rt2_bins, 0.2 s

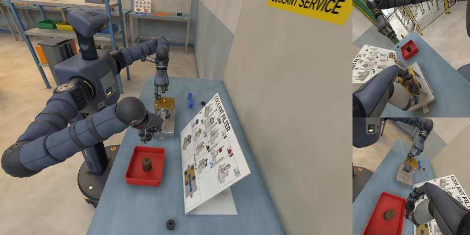R 428 -336 1043, 0 0 -100, 18 98 0, 22, tips 15 29 124, 23 65 125, 6 66 125, -10 43 56, -22 42 51. L 383 37 998, 0 1 -100, -16 99 1, 33, tips 15 -22 124, 24 -71 126, 5 -70 126, -10 -42 57, -22 -41 51. Base. Camera 571 -768 1497, -7 78 -62, 99 14 6

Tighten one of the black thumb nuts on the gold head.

0 128 128 128 128 128 128 237 128 128 128 128 128 128 128 128 128 128 128 128 128 128 128 128 128 128 129 128 193 150 128 128 128 128 128 127 129 129 127 128 129 131 127 128 131 128 128 128
